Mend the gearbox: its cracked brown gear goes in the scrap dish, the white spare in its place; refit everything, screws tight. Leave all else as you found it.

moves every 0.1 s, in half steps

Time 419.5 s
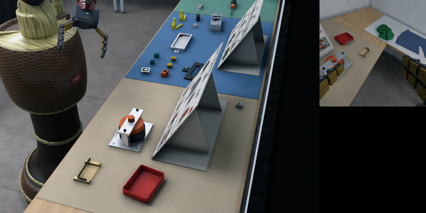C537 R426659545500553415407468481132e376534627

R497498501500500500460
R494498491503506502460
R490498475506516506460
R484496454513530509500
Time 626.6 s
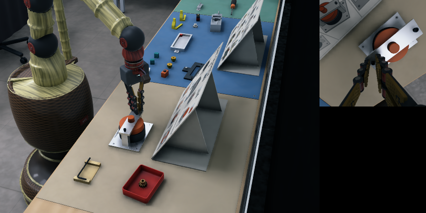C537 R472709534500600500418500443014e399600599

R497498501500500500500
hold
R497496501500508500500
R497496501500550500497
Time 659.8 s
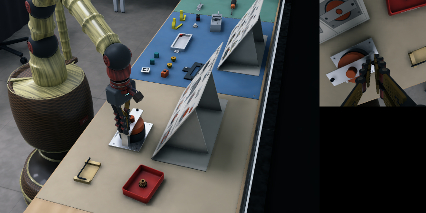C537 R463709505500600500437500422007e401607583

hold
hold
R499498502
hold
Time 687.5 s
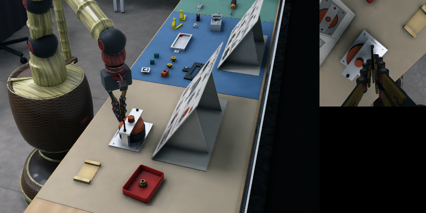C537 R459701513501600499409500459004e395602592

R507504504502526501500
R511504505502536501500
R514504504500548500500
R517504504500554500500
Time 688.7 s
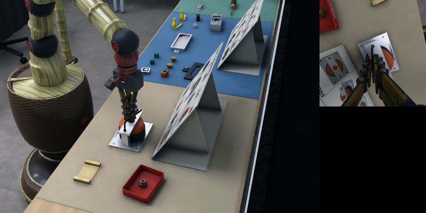C537 R469701511499600499423500564004e401605588

R513504484500570500500
R511502479501582498500
R509502475501588498500
R505502474501590498500
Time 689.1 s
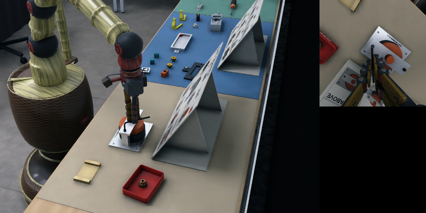C537 R472701507499600500470500595004e404608585

R500502474498588499500
R497502475498582499500
R496502483498554499500
hold
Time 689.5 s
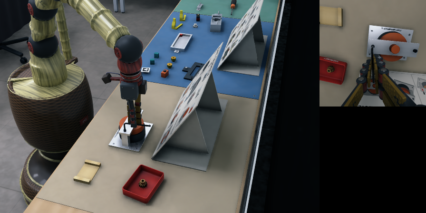C537 R472702502500600500516500599004e406611581

hold
hold
R495498492499532502500
R492498483499564502500
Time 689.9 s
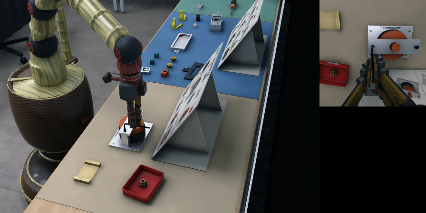C537 R471702501499600500531500595004e405611581

R487498480500580500500
R483498482500580500500
R480498482498582499500
R478498486499582502500
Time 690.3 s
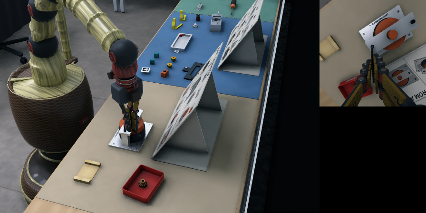C537 R468702497500600501577499563004e405612578

R476498489499580502500
R475498491499580502500
R473498494499582502500
R473498497501578503500
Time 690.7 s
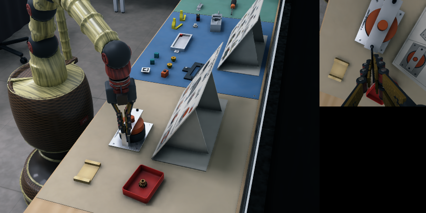C537 R464702495501600500599499513004e402611578

R481498500501552503500
hold
hold
hold
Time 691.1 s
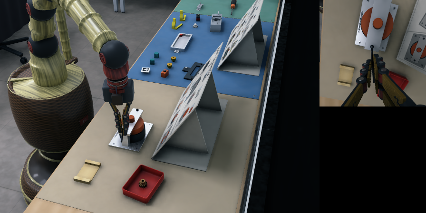C537 R463702495501600500600499498004e401610579

R488498504501530503500
R480498506501558503500
R476498508502572501500
R475498510502574501500
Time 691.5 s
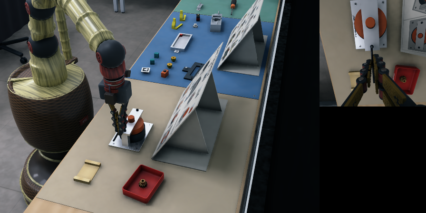C537 R460702496501600500593499463004e400609580

R477498514502574501500
R479498515502570501500
R484498514503548502500
R490498508503524502500
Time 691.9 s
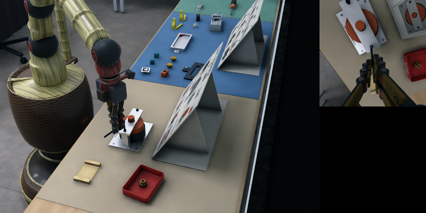C537 R457702497501600499574499433005e397607582

hold
hold
R500498500502482501500
R505496496502460501500
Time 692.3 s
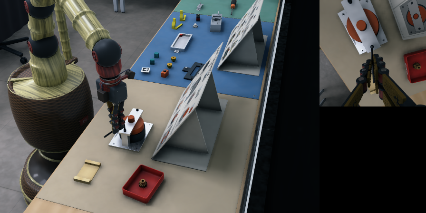C537 R457702497501600500579500438004e398607582

R505488496500466500500
R501478498500482500500
R497468498498486499500
R493470496499474497500
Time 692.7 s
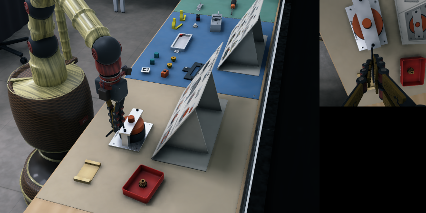C537 R457698496501600501587500452004e398607581

R486480489497448493500
R479490481495426492500
R473496475494408491500
R471500474492398490500
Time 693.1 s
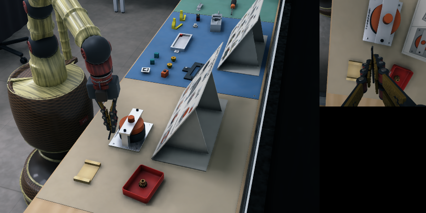C537 R453697492506600500600494505004e395606580

R471504472489394491500
R471506474487394491500
R471508474484394492500
R473510475482394491500
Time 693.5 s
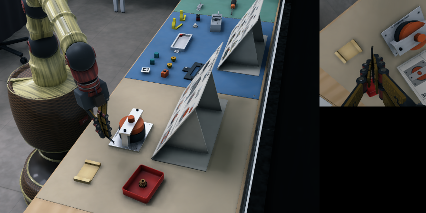C537 R447699486513599498569492572004e391606579

R474512474479396491500
R475516476477396492500
R475518476474396493500
R475516476473396494500
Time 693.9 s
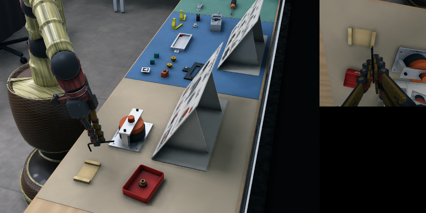C537 R442703480522598495502505600004e387607577

R475516476470396495500
R475516476467396495500
R475516476464398496500
R475516476463400498500
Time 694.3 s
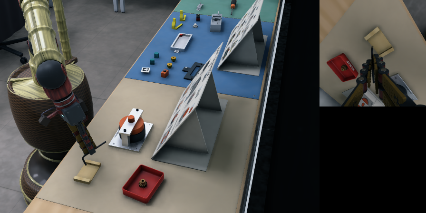C537 R437707475529595491436526572004e383608575

R478518479465410499500
R481520481471426500500
R488524490479450499500
R493530496488472500500
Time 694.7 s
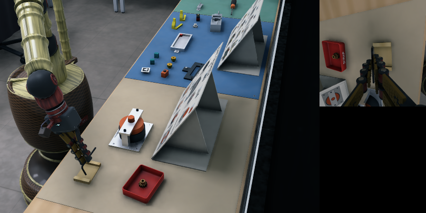C537 R434713471534593489412536531004e381611573

R494530501494488501500
R498522503
R498516503
R497514505
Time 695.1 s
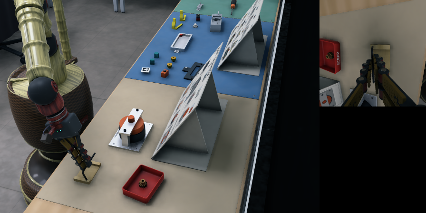C537 R433718471534594489411535527004e381612571

R490512505
R483514508
R478520507
R480524509
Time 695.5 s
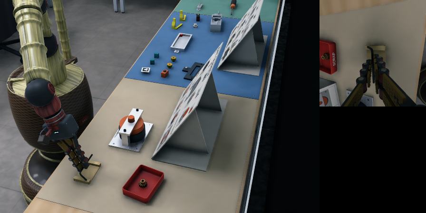C537 R431720472534593488411536527005e380612572

R486526507
R488522507
R490514505
R492506505
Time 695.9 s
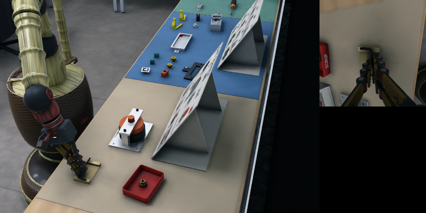C537 R428725472534593489411536527004e379613571

hold
R498500503
hold
hold
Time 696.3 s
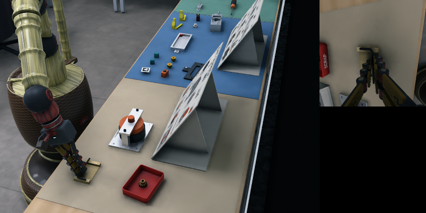C537 R428726472534593489411536527004e379614571

R499498502501500498518
hold
R501498503500500500500
hold
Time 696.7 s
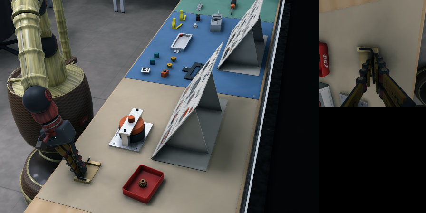C537 R428726472535593489411536527006e379614571

hold
R498500503
hold
hold
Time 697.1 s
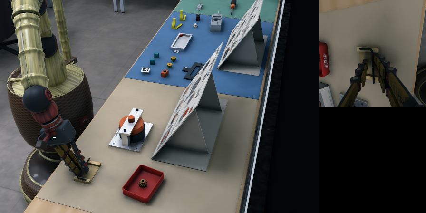C537 R428726472534593489411536527023e379614571

R500498504
R497486505e499506502
R491474506
R487464506
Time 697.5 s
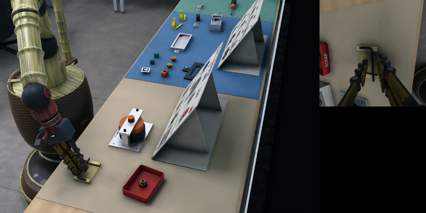C537 R427723473534593489411536527024e378614572

R488458504
R487462506
R487458506
R483438508499500502500
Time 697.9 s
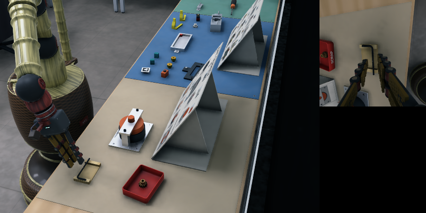C537 R424715474534593489411536527024e376610575

R480420509
R480410509
R484416506
R490434505500500500500
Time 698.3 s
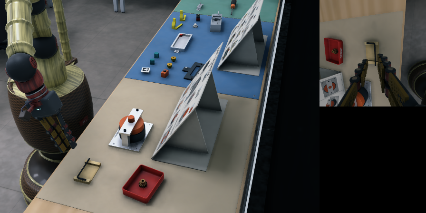C537 R420699475534593488411536527024e374605581

R495454504
R498476503
R499488502
hold
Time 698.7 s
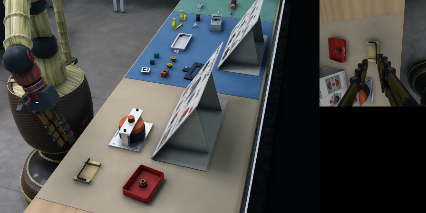C537 R420694475534593488411536527024e373603583

hold
hold
hold
hold
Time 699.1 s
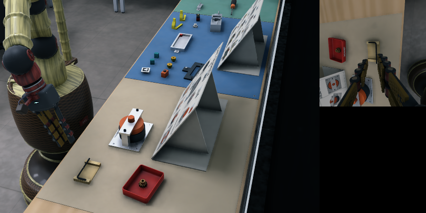C537 R420694475534593488411536527024e373603583

hold
hold
hold
hold
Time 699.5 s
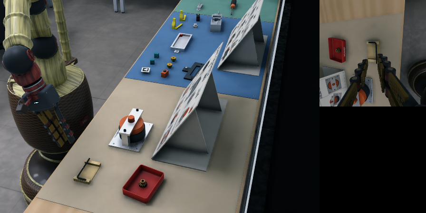C537 R420694475534593488411536527024e373603583

done
